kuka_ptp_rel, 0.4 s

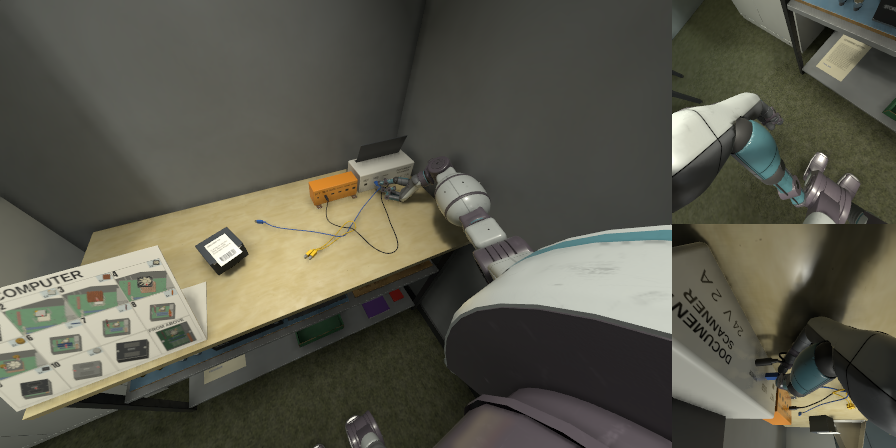R joints 34 43 9 58 87 -79 114, 723 -619 845, 76 64 -6, -19 13 -97, 0, tips 21 45 153, 25 68 156, 9 54 89. L joints -36 14 -1 132 -1 -75 77, 138 238 651, -18 -44 -88, -40 -79 47, 119, tips 21 14 152, 30 -130 154, 6 -130 154. Torso joints 524. Base. Head -31 49. Camera 149 -40 1496, 56 -33 -76, -51 -86 0

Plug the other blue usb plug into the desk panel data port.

R: PTP_REL {A1 0.18, A2 0.00, A3 -0.05, A4 -0.23, A5 0.00, A6 0.02, A7 -0.18}
R: GRIP(12.4)
R: SET_thumb({thumb_x -0.8, thumb_y -4.6, thumb_z -0.3})
R: SET_index({index_x -0.8, index_y 3.8, index_z -0.7})
R: SET_middle({middle_x -0.5, middle_y 0.0, middle_z 1.2})
L: PTP_REL {A1 0.09, A2 -0.07, A3 -0.09, A4 0.10, A5 -0.18, A6 -0.17, A7 0.02}
